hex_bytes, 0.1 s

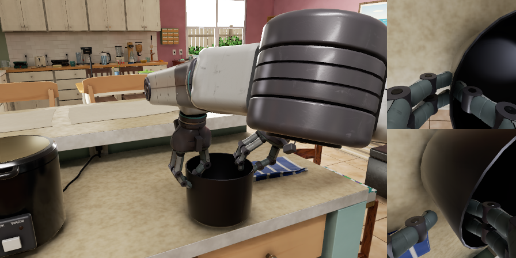R 135 316 720, -57 81 12, -79 -50 -36, 30, tips 0 -25 145, 12 22 146, -12 22 147. L -16 321 651, -7 98 16, 91 0 41, 0, tips 0 8 144, 12 -5 145, -12 -4 146. Camera 1341, 0 29 96, 100 2 0

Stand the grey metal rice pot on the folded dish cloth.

8067F2817800800800D3380080F8008007EE8008007EE800800800800800800800FFE800800800800800800800800800
